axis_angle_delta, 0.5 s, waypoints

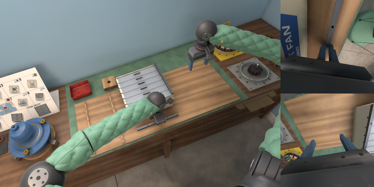R 530 -566 211, 0 -1 -100, 49 87 -1, 80. L 562 -248 24, 0 0 -100, -86 50 0, 11. Base. Camera 289 65 879, 45 -38 -81, -75 -65 -11

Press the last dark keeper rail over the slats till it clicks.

left position: 0.1 0.1 6.0; rotation: -0.30 -0.61 -0.74 0.6; gripper: 0.0
base: 0.0 0.0 0.0
